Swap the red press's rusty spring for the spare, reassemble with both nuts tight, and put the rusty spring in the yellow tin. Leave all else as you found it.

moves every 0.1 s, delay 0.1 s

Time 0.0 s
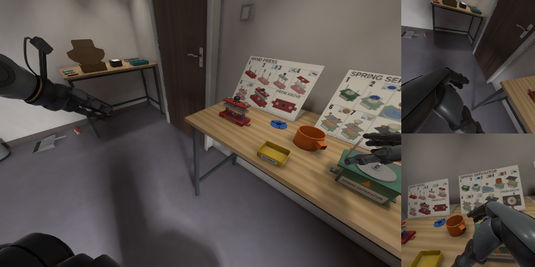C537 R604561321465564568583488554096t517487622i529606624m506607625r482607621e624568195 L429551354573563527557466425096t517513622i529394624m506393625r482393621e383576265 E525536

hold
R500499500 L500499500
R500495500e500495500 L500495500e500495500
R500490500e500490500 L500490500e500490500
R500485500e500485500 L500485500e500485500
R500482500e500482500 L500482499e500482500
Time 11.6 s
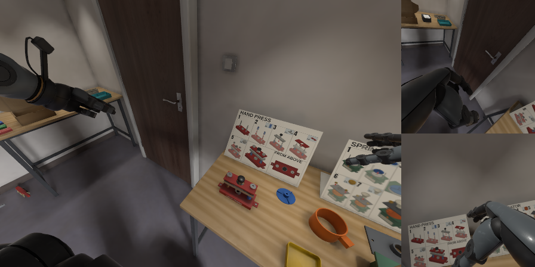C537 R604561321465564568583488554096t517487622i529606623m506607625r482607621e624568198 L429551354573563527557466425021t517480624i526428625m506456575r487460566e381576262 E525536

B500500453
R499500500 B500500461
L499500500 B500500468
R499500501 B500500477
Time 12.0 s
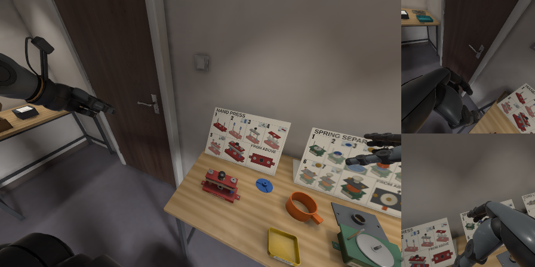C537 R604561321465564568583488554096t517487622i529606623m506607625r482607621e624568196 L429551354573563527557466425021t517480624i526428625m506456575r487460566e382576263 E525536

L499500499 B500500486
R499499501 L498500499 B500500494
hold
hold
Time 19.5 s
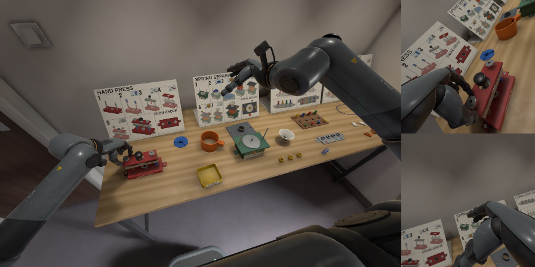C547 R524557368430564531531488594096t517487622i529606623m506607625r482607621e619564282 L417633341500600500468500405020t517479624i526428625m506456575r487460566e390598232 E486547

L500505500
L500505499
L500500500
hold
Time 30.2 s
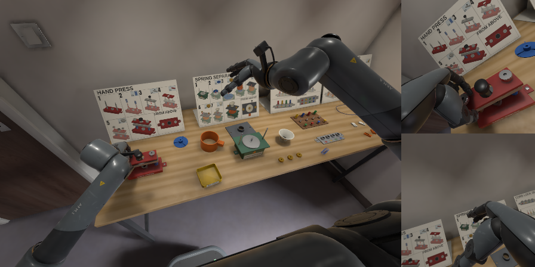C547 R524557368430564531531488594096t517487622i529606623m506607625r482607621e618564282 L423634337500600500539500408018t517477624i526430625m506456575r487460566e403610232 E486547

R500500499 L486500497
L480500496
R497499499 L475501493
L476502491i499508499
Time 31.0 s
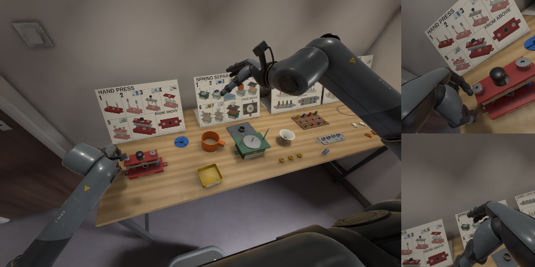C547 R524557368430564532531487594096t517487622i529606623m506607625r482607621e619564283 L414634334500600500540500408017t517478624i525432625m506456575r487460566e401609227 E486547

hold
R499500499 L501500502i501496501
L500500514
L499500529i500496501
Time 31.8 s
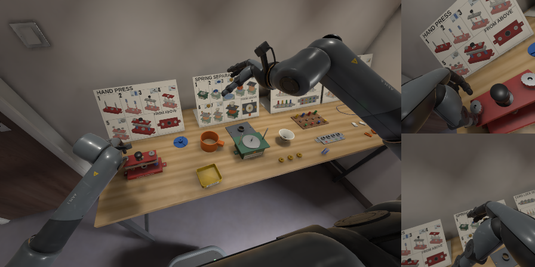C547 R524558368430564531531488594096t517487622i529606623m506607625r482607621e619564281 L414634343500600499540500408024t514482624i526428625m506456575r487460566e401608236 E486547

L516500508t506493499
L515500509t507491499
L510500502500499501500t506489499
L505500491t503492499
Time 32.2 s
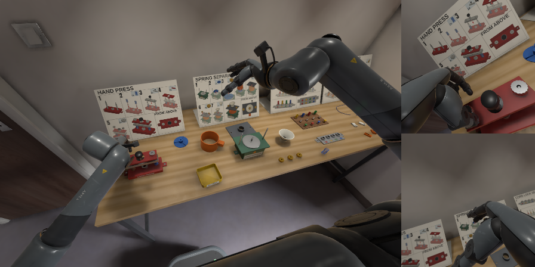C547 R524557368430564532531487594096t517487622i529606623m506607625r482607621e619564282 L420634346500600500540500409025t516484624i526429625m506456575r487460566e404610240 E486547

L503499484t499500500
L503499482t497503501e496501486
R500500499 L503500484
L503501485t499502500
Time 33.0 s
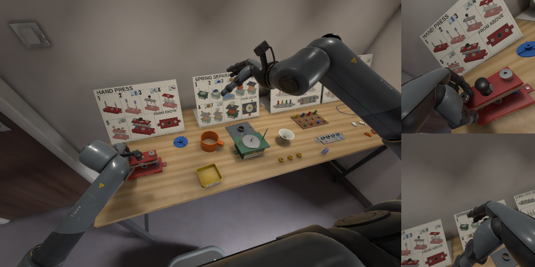C547 R524558368430564531531488594096t517487622i529606623m506607625r482607621e618564282 L422633336500600500541500409019t517478623i526429625m506456575r487460566e403610231 E486547

R497499499 L476501493i500503499
L478501491499498500500i499509499
R497498497 L484501507i499512498
L490500530500499500500i499510498
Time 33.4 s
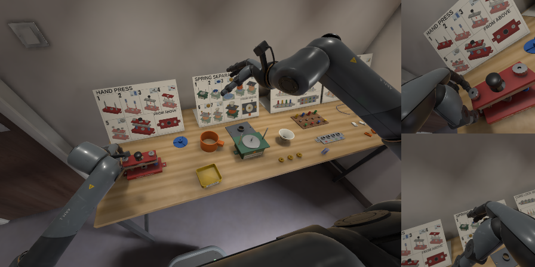C547 R524558368430564531531488594096t517487622i529606623m506607625r482607621e618563281 L416633335500600500542500409023t517478623i526421626m506456575r487460566e401609227 E486547

R504501502 L500499531i500501500
R504502503 L510500515i500498501
L515500505i500497501
L519499504t504497500
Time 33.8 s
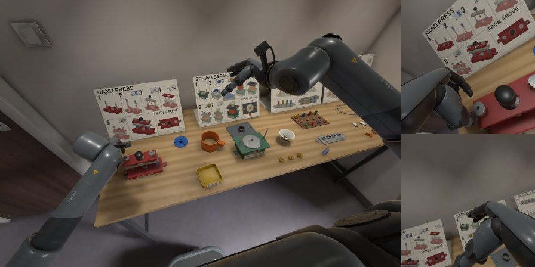C547 R524558368430564531531488594096t517487622i529606623m506607625r482607621e619563281 L413633344500600499543500410020t514481623i525432624m506456575r487460566e402608236 E486547

L520500506t508495501
L518500508500499500500t510491500
R503502504 L512500503500499500500t508488500
L505500492e498500493
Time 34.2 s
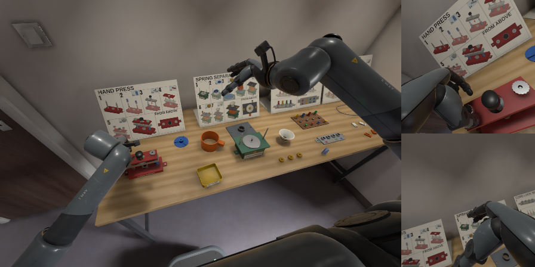C547 R524557368430564532531487594096t517487622i529606623m506607625r482607621e619564282 L421633346500600500543500410022t517482624i526430625m506456575r487460566e405610241 E486547

R497499498 L501500483t499500500
L502499481500499500500t497503500
R498499499 L503499483
L504500486
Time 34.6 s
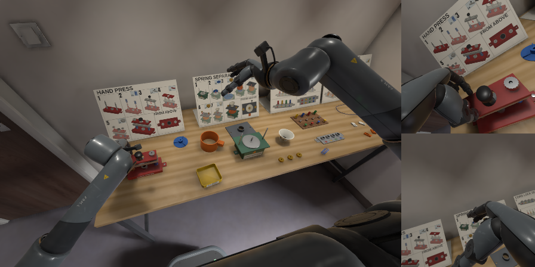C547 R524557368430564531531487594096t517487622i529606623m506607625r482607621e619564282 L423633341500600500544500410017t518476624i526430625m506456575r487460566e404610237 E486547

L499500491
L492501496
R500500499 L486500497500499500500
L480500495
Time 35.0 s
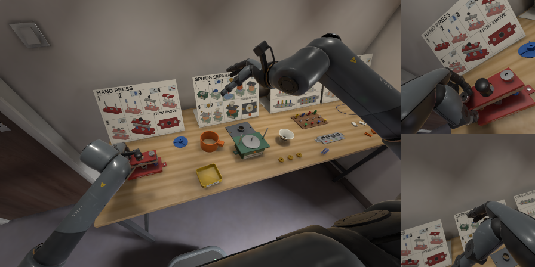C547 R524557368430564531531488594096t517487622i529606623m506607625r482607621e618563282 L422633336500600500543500410019t517478624i526429625m506456575r487460566e403611232 E486547

R497499499 L476501492
L478502490i499509499
R496498497 L484501507500498500500i499513499
L489500530i499510499
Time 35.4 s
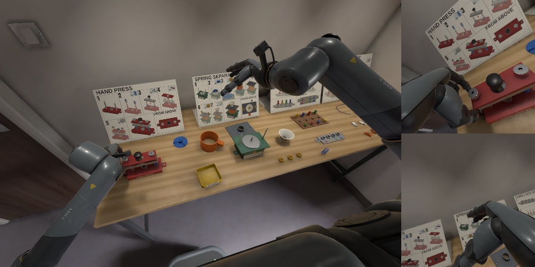C547 R524558368430564531531488594096t517487622i529606623m506607625r482607621e619563282 L415633334500600500544500410021t517478624i526424626m506456575r487460566e402609228 E486547

R505501501 L499499530i500501500
R505502503 L509500516i500498500
L515500505i500497500
L518499504e504501509
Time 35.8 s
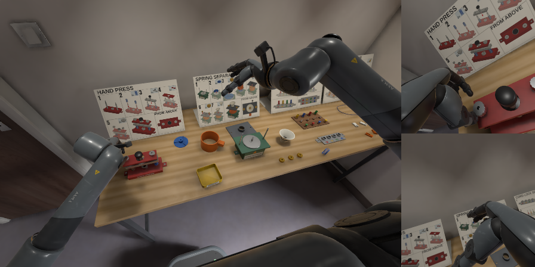C547 R524558368430564531531488594096t517487622i529606623m506607625r482607621e619563281 L413633344499600499546500411021t513481624i526431625m506456575r487460566e402609237 E486547

L517499506t508496500
L512500507t510492500
R503502503 L508500506t509488499
R500501501 L504500504t506488499
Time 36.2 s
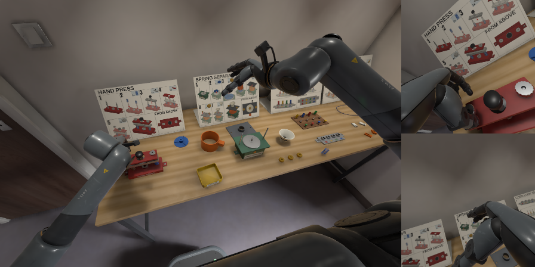C547 R524557368430564532531487594096t517487622i529606623m506607625r482607621e619564282 L419633346500600500545500411026t516485624i526430625m506456575r487460566e404609240 E486547

R496499499 L501500501500499499500t502492499
L501500498t498500500
L505500484t496504500
L510500467
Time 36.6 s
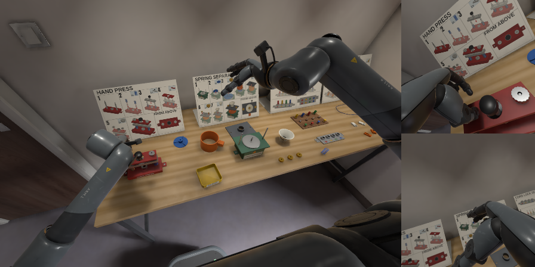C547 R524557368430564531531487594096t517487622i529606623m506607625r482607621e619563282 L421633346500600500546500411014t520474623i526430625m506456575r487460566e405610241 E486547

R500500500 L505499471500499500500
L495499487500499500500
R499500500 L486500496
R500501501 L480501496
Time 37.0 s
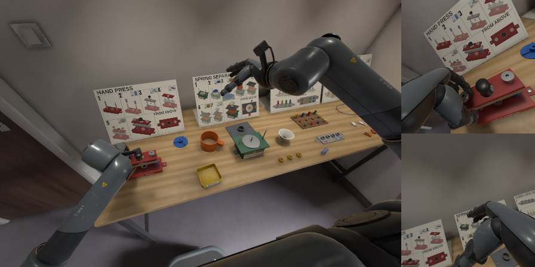C547 R524557368430564532531488594096t517487622i529606623m506607625r482607621e618563282 L423633337501600501546500411020t517478623i526427625m506456575r487460566e404611233 E486547

R498499499 L477501491499498501500i500504500
L480501489i499510499
R497498496 L484500506i499513499
L488499530500499500500i499511498e497494527
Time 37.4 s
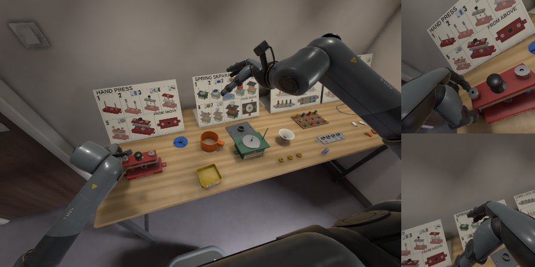C547 R524557368430564531531488594096t517487622i529606623m506607625r482607621e619563282 L416633334500600500547500412021t517478623i526424626m506456575r487460566e402610228 E486547

R504501502 L498500531i500501500
R504502503 L508501516i500497500
L514500505
L519499505
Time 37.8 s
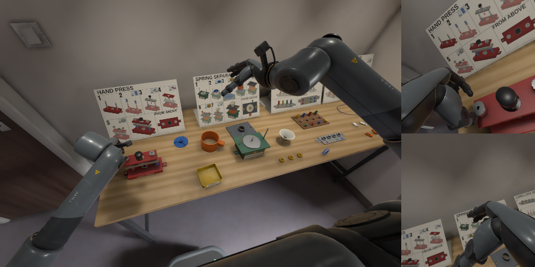C547 R524558368430564531531488594096t517487622i529606623m506607625r482607621e619563281 L413633343500600499548499412021t513481623i525432625m506456575r487460566e402608237 E486547

L520500508t508496501
L518500510t510492501
R503502504 L511500508500499500500t509488500
Lt503493499
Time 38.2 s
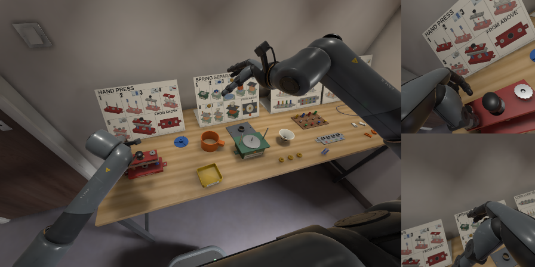C547 R524557368430564532531487594096t517487622i529606623m506607625r482607621e619563282 L420633347500600500547500412022t517482624i526430625m506456575r487460566e405610242 E486547

R496499499 L497500498t498500500
hold
R499499499
L500500499t499502500
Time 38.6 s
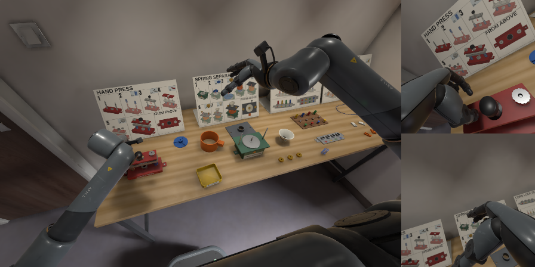C547 R524557368430564532531487594096t517487622i529606623m506607625r482607621e619563282 L421633347500600500548500412017t518477624i526430625m506456575r487460566e405610242 E486547

L502500486500499500500t499502500
L505500469t499501500
L501499472
R500499498 L494499487
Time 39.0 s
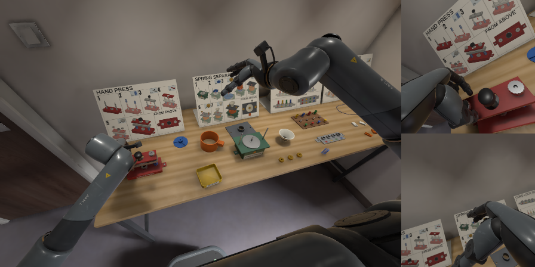C547 R524558368430564531531488594096t517487622i529606623m506607625r482607621e619563281 L422633340500600500549500413019t517478624i526430625m506456575r487460566e405611235 E486547

L489500495
L485501495499499501500i499507500
L484501492i499509499
R497498497 L487500491500498500500i499510499
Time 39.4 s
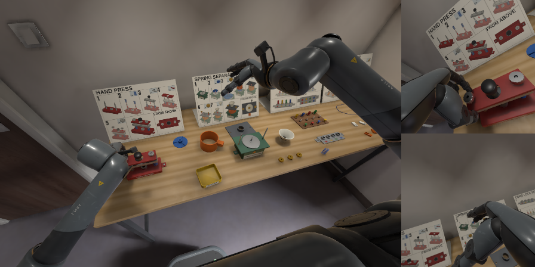C547 R524558368430564531531488594096t517487622i529606623m506607625r482607621e618563281 L418633336500600500549500413022t517478624i526423626m506456575r487460566e403611231 E486547

R499499498 L491500506i499511499
R502500500 L494500526i499508499
L500500527i500501500e499496524
R502501502 L507500514i500496500
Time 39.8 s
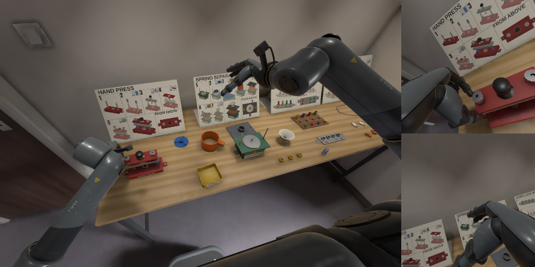C547 R524557368430564532531487594096t517487622i529606623m506607625r482607621e619563283 L414633341500600500550500414017t517478624i525434625m506456575r487460566e403610235 E486547

L511499505
L513499504t504494499i500497500
L512500507500499500500t505492499
L510501507t504492499
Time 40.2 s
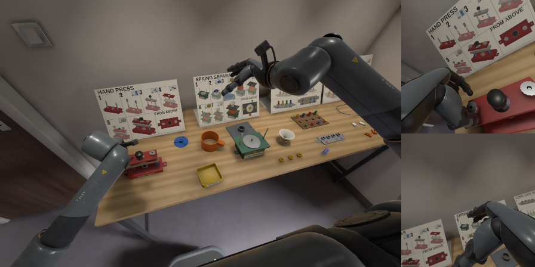C547 R524557368430564532531487594096t517487622i529606623m506607625r482607621e619563282 L418633344500600500550500413024t515483624i526430625m506456575r487460566e404610240 E486547

L508501493t502493499
R498500500 L507500473500499500500t500497500
L501499473t498501500
L494499487t498503500
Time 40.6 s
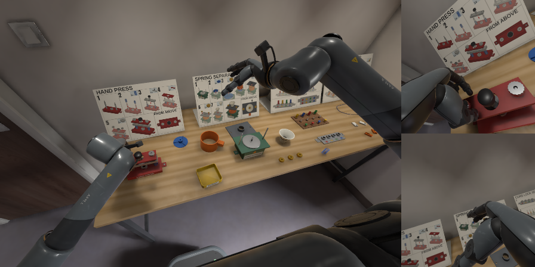C547 R524558368430564531531488594096t517487622i529606623m506607625r482607621e619563281 L422633340500600500551500414016t519475623i526430625m506456575r487460566e405611236 E486547

L489500495
R499501501 L485502495499499500500i500506499
L486502492i499509499
R498498497 L490500491500499500500i499510499
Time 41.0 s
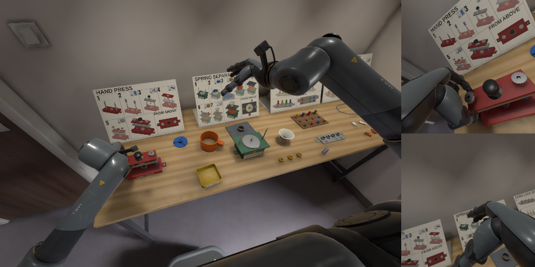C547 R524558368430564531531488594096t517487622i529606623m506607625r482607621e618563281 L419632337500600500551500414022t517478623i526422626m506456575r487460566e403611232 E486547

L492500506i499509499
R503500500 L494500526t500500501i499507499
L499500527i500501500
L506500514i500497500
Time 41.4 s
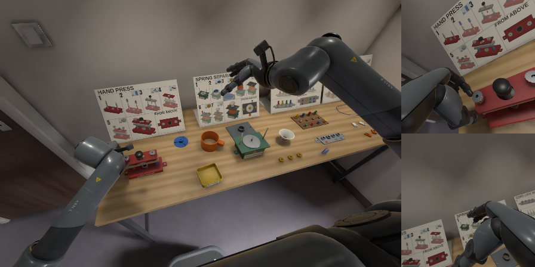C547 R524557368430564532531487594096t517487622i529606623m506607625r482607621e619563282 L414633340500600500552500415017t517478623i525433624m506456575r487460566e403610236 E486547

L510500505
L512500504501499500500t504494499i500497500e503500507
L513500507t505492499
L511501508500499500500t504492499
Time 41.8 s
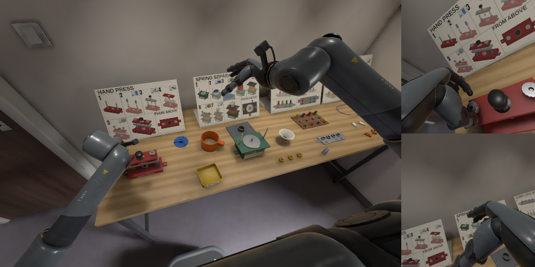C547 R524557368430564532531487594096t517487622i529606623m506607625r482607621e619563282 L418633344500600500553500415024t515483624i526430624m506456575r487460566e405610240 E486547

L508500493t502493499
L507500474t500497500
L502499474t499501500
L495499486500499500500t498503500
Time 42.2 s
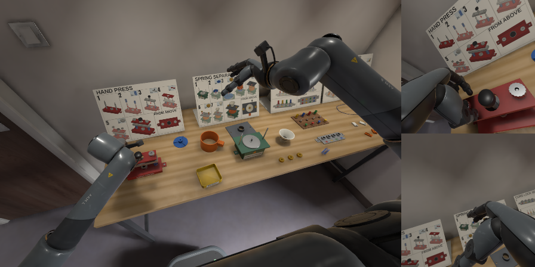C547 R524558368430564531531488594096t517487622i529606623m506607625r482607621e619563281 L422633340500600500553500415016t518475623i526430624m506456575r487460566e406611236 E486547

L489501495i500502500
L486502495i499507500
R498500500 L487501492i499509499
L490500491500499500500i499510499
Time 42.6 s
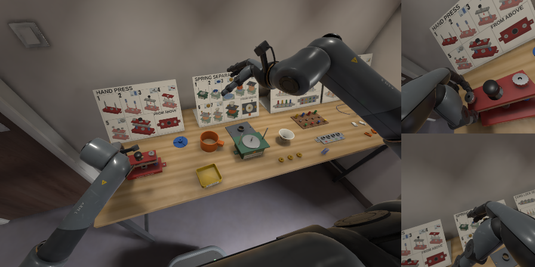C547 R524558368430564531531488594096t517487622i529606623m506607625r482607621e619563281 L418633336500600500554500416022t517478623i526423626m506456575r487460566e404611232 E486547

L492500506i499510499
R502500499 L493500525
L498501526i500501500e499495522
R500501502 L505501513i500497500
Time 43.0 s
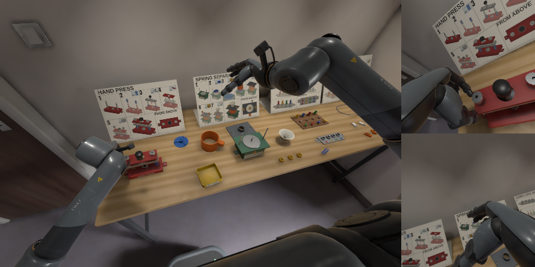C547 R524557368430564532531487594096t517487622i529606623m506607625r482607621e619563282 L414633340500600500555500416017t517478623i525434625m506456575r487460566e404610236 E486547

L509500505500499500500i500496500
L512500505t504494500
R501500501 L513500508t505493500
L510500509t504492500
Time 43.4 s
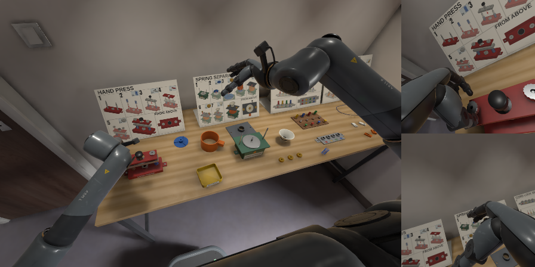C547 R524557368430564532531487594096t517487622i529606623m506607625r482607621e619563282 L418633344500600500555500417024t515483623i526430625m506456575r487460566e405610241 E486547

L505500498t502492500
L502500485
L497499484501507499500t499501500
L492499490501517500500t498503500
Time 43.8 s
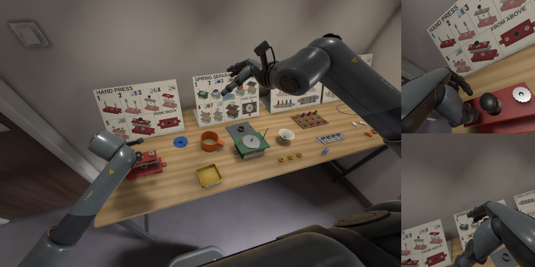C547 R524558368430564531531488594096t517487622i529606623m506607625r482607621e619563281 L420633342500600500555500417015t519475624i526430625m506456575r487460566e406611239 E486547

L492500496500522500500
L496500500500522500500t499502500
L499500501500514500500
L500500500500505500500
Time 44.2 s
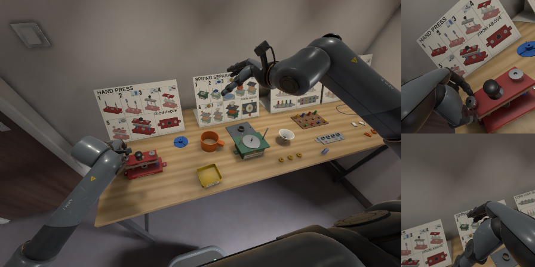C547 R524557368430564531531487594096t517487622i529606623m506607625r482607621e619563282 L418633340500600500533500406018t517477624i526430625m506456575r487460566e399607233 E486547

hold
hold
L499500500t500498500i500501500
L498501500t500494500i500504500
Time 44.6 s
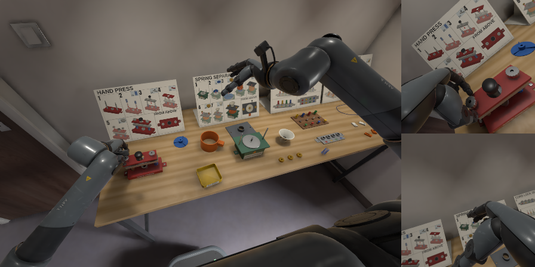C547 R524557368430564531531488594096t517487622i529606623m506607625r482607621e619563282 L418633341500600500524500403019t517478624i526430625m506456575r487460566e398607232 E486547

L499501500500499500500
Lt500495500i500504500
L500500500500499500500t500496500i500504500
Lt500498499i500502499
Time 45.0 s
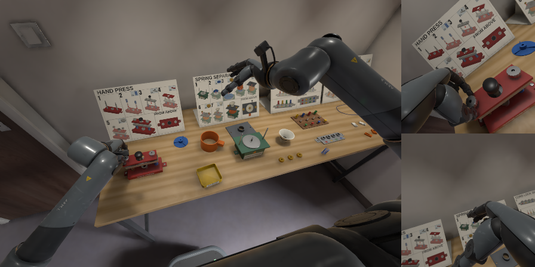C547 R524557368430564531531488594096t517487622i529606623m506607625r482607621e619563282 L417633341500600500525500403012t517473624i525433625m506456575r487460566e399607232 E486547

L500499499500498500500t501493498i500507498m500500498r500499499
L500499499500497500500t502487496i499512496m500500497r500500497
L500497500500495500500t502486496i499514496m500500497
L500496500500492500500t502486496m500500497r500500497
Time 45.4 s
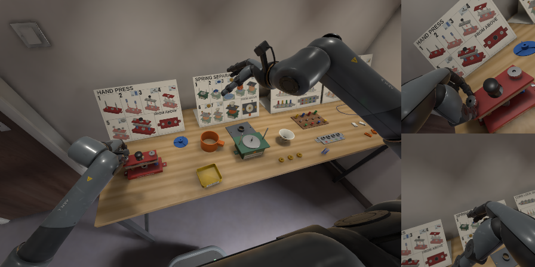C547 R524557368430564531531488594096t517487622i529606623m506607625r482607621e619563282 L417633340500600500528500404009t516471623i525435624m506456573r487460565e399607232 E486547

L500497499500489500500i499514496m500500497r500500497
L500499499500488500500m500500497r500500497
L501500500500492500500m500500497r500500497
hold
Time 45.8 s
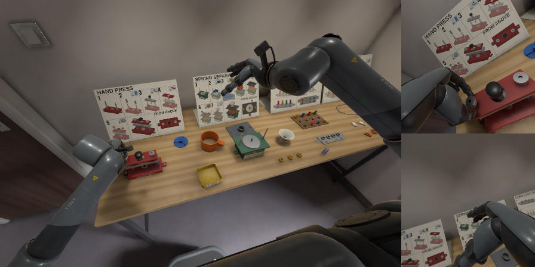C547 R524557368430564531531488594096t517487622i529606623m506607625r482607621e619563282 L417632340500600500542500409008t515470623i525435625m506456569r487460561e402609234 E486547

Lm500500497r500499498
hold
L499498500t504487496m500500497r500499498
L500494500
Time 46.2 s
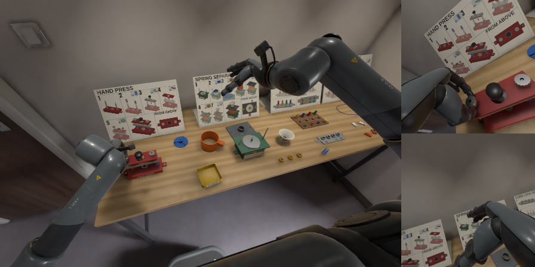C547 R524557368430564531531488594096t517487622i529606623m506607625r482607621e619563282 L418632340500600500545500410008t515470623i525435625m506456566r487459558e402609235 E486547

L501489499500501500500
L504485494500504500500t504487497i499514495m500499499r500498499e493495499
L509484488500509500500
L515490479500519500500
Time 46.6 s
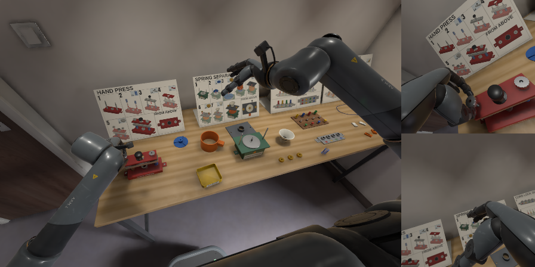C547 R524557368430564531531488594096t517487622i529606623m506607625r482607621e619563281 L418627339500600500542500409008t516470623i525435625m506456564r487458557e401608235 E486547

L520496471500527500500
L523500467500530500500
L525503467500531500500
L522511471500530500500
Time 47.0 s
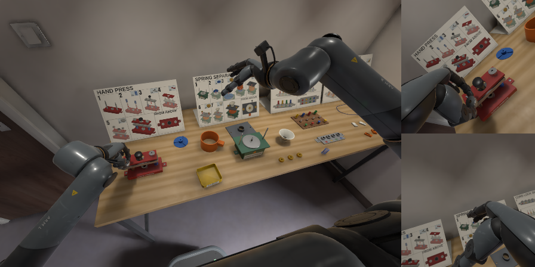C547 R524557368430564531531488594096t517487622i529606623m506607625r482607621e619563282 L426625328500600500507500400009t516471623i525436624m506455563r486457556e396605224 E486547

L518522477499527500500
L511536487499522499500
L504548496500517499500
L500551500500510499500
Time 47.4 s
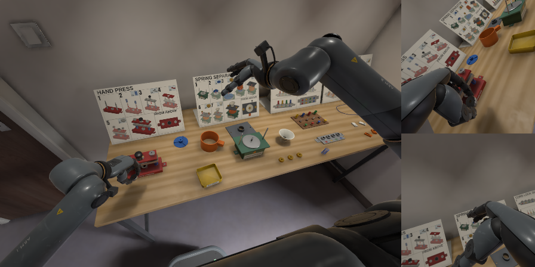C547 R524557368430564531531488594096t517487622i529606623m506607625r482607621e619563282 L434634318499600500467500405009t516471623i525436624m506455563r486457556e393601214 E486547

L500547500500504499500
L500535500
L500522500
L500515500
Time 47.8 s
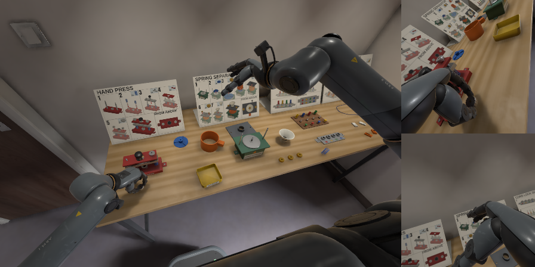C547 R524557368430564531531488594096t517487622i529606623m506607625r482607621e619563282 L434654318500600500458500409009t516471623i525436624m506455563r486457556e395603212 E486547

L500512500
L500507500
hold
hold
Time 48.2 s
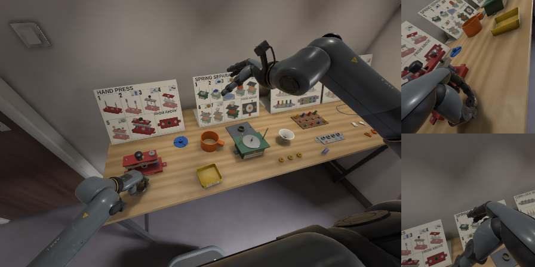C547 R524557368430564531531488594096t517487622i529606623m506607625r482607621e619563282 L434659318500600500458500409009t516471623i525436624m506455563r486457556e397604212 E486547

Lt504485496
Lt503489497i499510497
Lt501496499i500503499
Lt500501500i500499500
Lt500501500i500499500
